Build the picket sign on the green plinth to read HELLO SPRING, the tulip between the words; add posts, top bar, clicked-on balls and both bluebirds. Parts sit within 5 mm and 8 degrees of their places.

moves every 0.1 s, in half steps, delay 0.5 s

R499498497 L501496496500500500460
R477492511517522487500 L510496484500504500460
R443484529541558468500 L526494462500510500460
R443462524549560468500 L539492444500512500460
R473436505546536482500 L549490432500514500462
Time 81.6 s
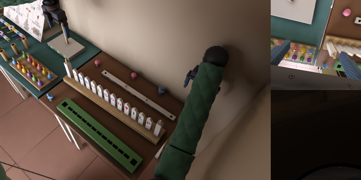C554 R579681373500600500578500438110e528672266 L416669449500600500578500438110e296620409

R505422487539514490500 L555494428500514500500
R517420476538508494500 L559496427502514501500
R516414472536508494500 L557496429500514500500
R512412466535508491500 L555496428500514500500
R509408461536510489500 L550496429500514500500
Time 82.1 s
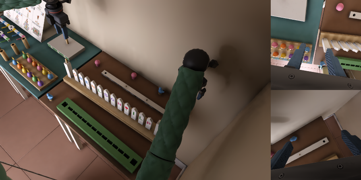C554 R569673377522594526554511416110e512683261 L423668439500600500573500432028e301624410

R508406454536510489500 L551496427500514500500
R508406448534510488500 L550498429500514500500
R508404439534510488500 L555498428500514500500e564520510
R508406435532510486500 L555500428500512500500e562496522
R507410432531510485500 L554500430500512500500e564498518
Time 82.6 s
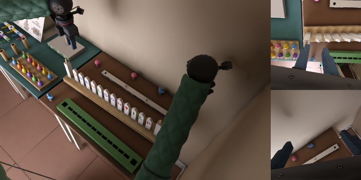C554 R573651369532578554548535420110e507687254 L439667420500600500563500423028e314632412

R504412429529512485500 L552500429500514500500e568514507
R500414428529512485500 L549500432498514499500e566502512
R498420427524512485500 L542502441498514499500e557490518
R498428432520512486500 L533500454501514498500e548496508
R499450449515510488500 L521500469501510498500
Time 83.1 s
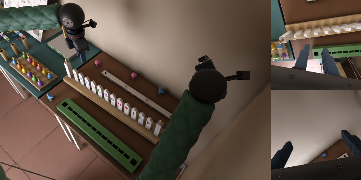C554 R575625353546554570547553429110e502690247 L453668401500600501553501415028e330635415

R500478477 L509498486
R499494496
hold
hold
hold
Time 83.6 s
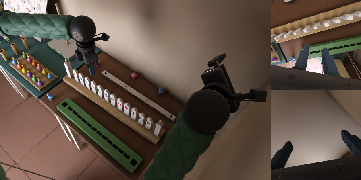C554 R575606336559532574547561436110e498693242 L463669387500600500542500409028e343635417

R498496495
R498494493 L498494495
hold
hold
R499498497 L503502497500506500500
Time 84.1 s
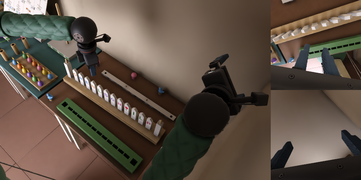C554 R575606336560532574547561436110e498693242 L464669387501600500542500409028e343636417

L522520491499530502500
L544542484499554502500
L559558478500568500500
L564566476501570498500
L559568476500570500500
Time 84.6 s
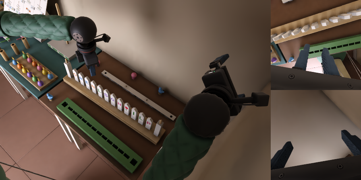C554 R575605335560532574547561436110e498693241 L464669387501600500541500409028e343636417

L553568476500570500500
L540558482501568498500
L528544486501564498500
L513522494501538498500
L503504497501514498500
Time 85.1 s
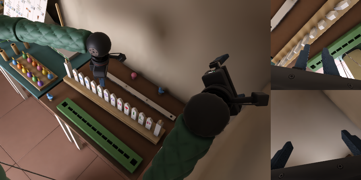C554 R575605335560532574547561436110e498693242 L478685382499600499482499402028e358638416

L498498499
hold
hold
hold
L498526499e505506498
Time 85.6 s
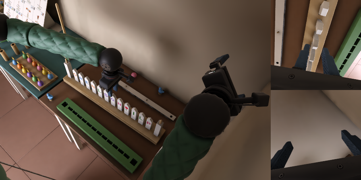C554 R575605335560532574547561436110e498693241 L485695379500600500442500418028e365638416

L498552499500498500500
L498558499
L498546499
L496526499
hold
L499498497
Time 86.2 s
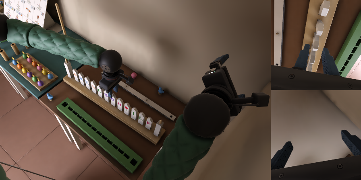C554 R575606335560532574547561436110e498693242 L485701379500600500442500418028e364639415

L498498499500500500472
hold
hold
hold
hold
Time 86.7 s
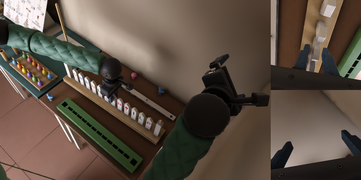C554 R575605335560532574547561436110e498693242 L485708379500600500443500418028e364642414

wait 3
L499468497
L498438493
L490430467
L484440435500502500500
L501460411
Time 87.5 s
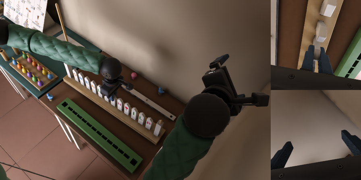C554 R575605335560532574547561436110e498693242 L485708379500600500443500418011e364642414

L525482405500502500500
L544496405499502502500e581522473
L556498405499502502500
L561498409500504500500
L559498410
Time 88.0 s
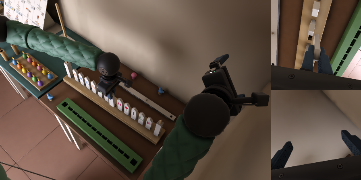C554 R575605335560532574547561436110e498693242 L483694370501600500442500418011e367640414

L554500407
L546502404501502498500
L528506402501504498500
L508512403
L490518420498502499500
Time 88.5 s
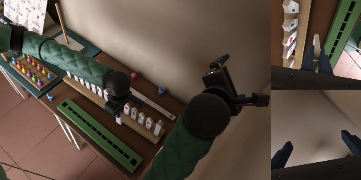C554 R575606335560532574547561436110e498693242 L495694348500600500440500420011e385646407

L481518440
L485512471
L493502491
hold
hold
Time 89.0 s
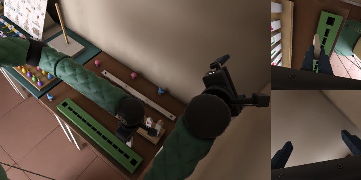C554 R575606335560532574547561436110e498693242 L506696320500600500439500421011e405654393

hold
hold
L496496501
hold
hold
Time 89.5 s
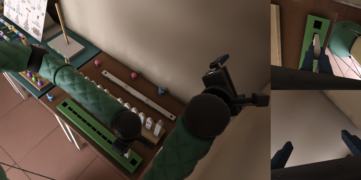C554 R575605335560532574547561436110e498693242 L503699314500600499438500421011e405656391

L497498501
hold
hold
L497508503502500501500
L498520506502502501500
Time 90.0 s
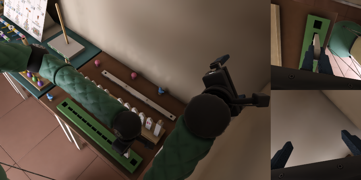C554 R575605335560532574547561436110e498693242 L503699314500600499438500421011e405656391

L499530504
L497532501
L496528499
L496524499501500498517
L497512501
hold
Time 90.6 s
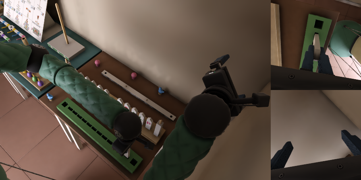C554 R575606335560532574547561436110e498693242 L503702315500600500438500422011e404657391

hold
hold
hold
hold
hold
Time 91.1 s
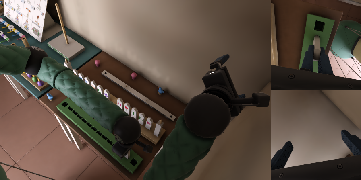C554 R575606335560532574547561436110e498693242 L503708315500600500438500422017e402658390

L498460499
L494428504e517474519
L479428531
L461442563
L452456583499498502500
L451470587
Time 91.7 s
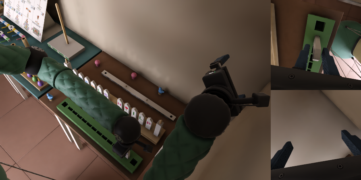C554 R575606335560532574547561436110e498693242 L503705315500600500438500422028e403658390

L450480588500498500500
L450486588500498500500
L450490588500498500500
L450492588500498500500
L447496590500498500500
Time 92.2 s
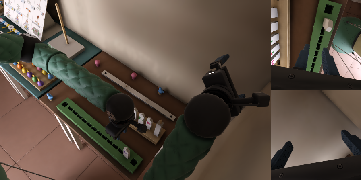C554 R575605335560532574547561436110e498693242 L494691332500600500438500421028e392649403

L449498592500496500500
L449502592
L449506592
L449508590500498500500e430464520
L449510590
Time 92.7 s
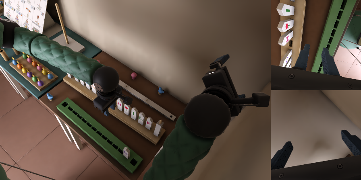C554 R575606335560532574547561436110e498693242 L481689356500600500440500420028e370642413

L453512587502498501500
L455514580502498501500
L463514570
L471514551
L484506526
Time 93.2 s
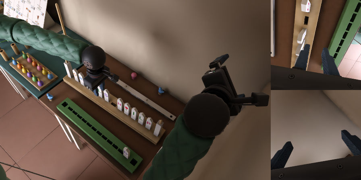C554 R575605335560532574547561436110e498693242 L468692381500600499442500419028e347633419

hold
hold
hold
hold
hold
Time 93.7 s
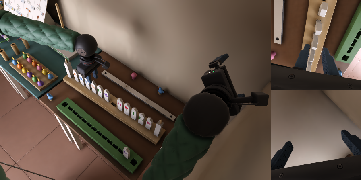C554 R575605336560532574547561436110e498693242 L459696398500600500442500418028e336628420

L501498496
hold
L501498496
hold
hold
L501526496
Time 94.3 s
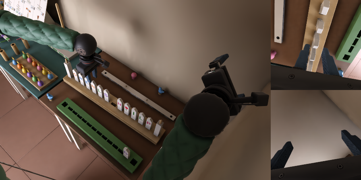C554 R575605336560532574547561436110e498693242 L459695398500600500442500418028e336628420

L501552496
L501556496498500499500
L501544498
L499528496
hold
hold
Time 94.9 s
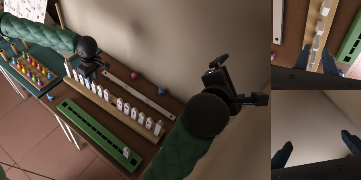C554 R575605335560532574547561436110e498693242 L459702397500600500442500418028e336631419

L499496497503500499472
hold
L501496498500500500500
L500496500
hold
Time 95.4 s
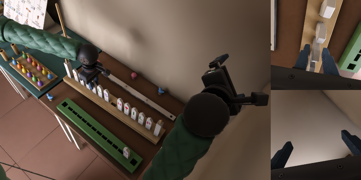C554 R575605335560532574547561436110e498693242 L460708397500600499442499418028e336634417

L499498497
hold
hold
hold
L501468498
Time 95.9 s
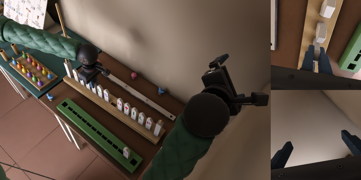C554 R575605336560532574547561436110e498693242 L459708397500600500442500418011e336633417

L500440494
L494430468e506478513
L493438436
L512460417
L534484410499502502500
L553494408
L562496414500502500500
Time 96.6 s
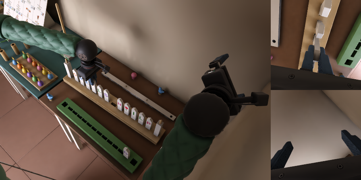C554 R575605336560532574547561436110e498693242 L459699395501600500442500418011e336630419

L564498419500502500500
L566498419500502500500
L566496419
L566496419501502498500e596524474
L564498421e595520472
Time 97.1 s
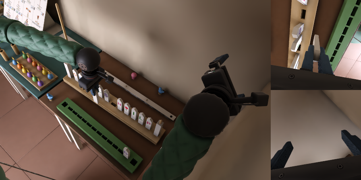C554 R575605335560532574547561436110e498693242 L469694372500600500441500419011e351637417

L564500419500502500500
L559502415500504500500
L552502412
L534506408501502498500
L516512410
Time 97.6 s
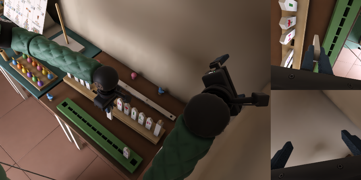C554 R575605335560532574547561436110e498693242 L487694351500600500440500420011e376645410

L497518423
L485518446
L486512472
hold
hold
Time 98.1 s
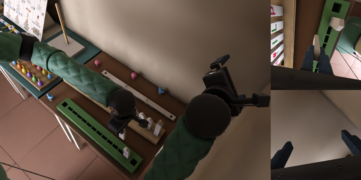C554 R575606335560532574547561436110e498693242 L499695330500600500438500421011e394650401

L497496501
hold
hold
L496498501
L493498502
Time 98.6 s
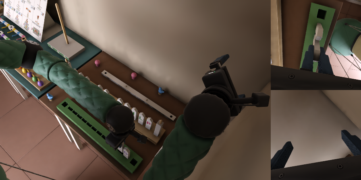C554 R575605335560532574547561436110e498693242 L497699320500600500438500421011e398655395

hold
hold
hold
L499506497500502500500
L499518497498502499500
L498528499
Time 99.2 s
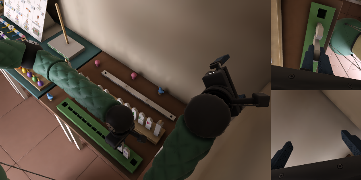C554 R575605335560532574547561436110e498693242 L497699320500600500438500421011e397655395

L498532499
L498528499
L498522499500500500517
L497510501
L496502499
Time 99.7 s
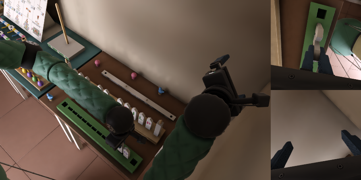C554 R575606335560532574547561436110e498693242 L497703320500600499438500422011e396656395

hold
hold
hold
hold
hold
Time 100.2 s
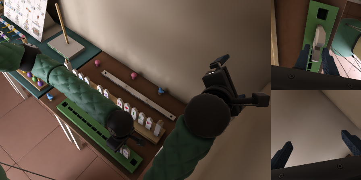C554 R575606335560532574547561436110e498693242 L497708320500600499438499422028e395658393

hold
hold
hold
hold
hold
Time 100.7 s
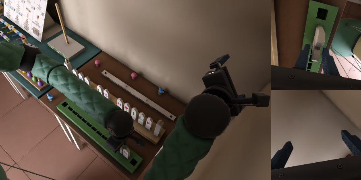C554 R575606335560532574547561436110e498693242 L497708320500600499438500422028e395658393

L497462501
L498428506
L507422528
L517436555500498500500
L522460577502496501500
L527480588
L528496590500496500500
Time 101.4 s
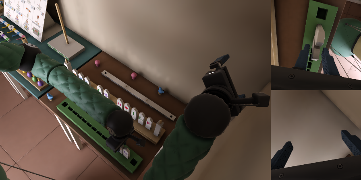C554 R575606335560532574547561436110e498693242 L497703320500600499438500422028e396656395

L528504590e491472525
L524510583500496500500e495476521
L527510581501496498500
L521510569
L514508551500498500500
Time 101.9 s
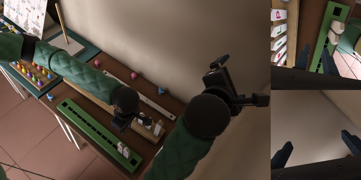C554 R575606335560532574547561436110e498693242 L503692338500600500439500421028e395648403

L505502527
hold
L498496499503500499500
hold
hold
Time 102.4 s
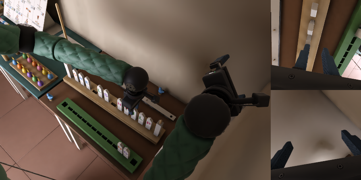C554 R575606335560532574547561436110e498693242 L510695359500600499442500419028e393643407

L498526499
L498554499498500499500
L496560499
L496548501
L497526501
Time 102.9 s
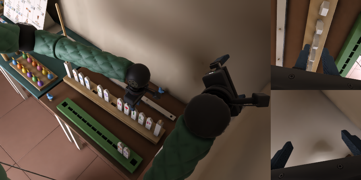C554 R575605335560532574547561436110e498693242 L511695361500600500442500418028e394643407

hold
hold
L496496499501500498472
hold
hold
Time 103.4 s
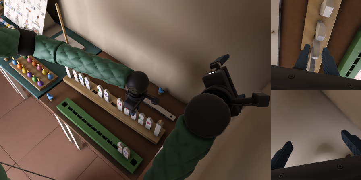C554 R575606335560532574547561436110e498693242 L511707361500600499442499418028e392647404

L498498499
hold
hold
hold
hold
